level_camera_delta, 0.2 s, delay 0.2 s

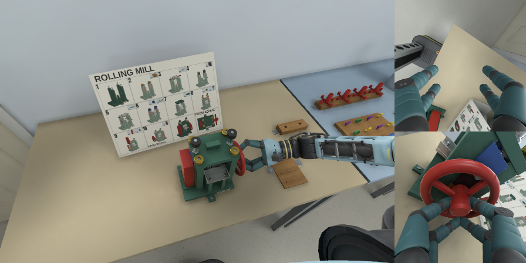R 137 564 343, -96 29 2, -20 -69 69, 21, tips 19 -18 130, 19 18 130, -19 4 126, -19 -5 126. L -459 356 83, 0 100 0, -72 0 69, 72, tips 19 44 131, 19 -44 131, -19 -44 131, -19 43 131. Base. Camera 1481, 0 78 62, 100 0 0

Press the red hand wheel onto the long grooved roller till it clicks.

R492499497500500500485t500534479i499452461m500469472r500532472 L500500500500500500501t500500500i500500500m500500500r500500500 B500500500
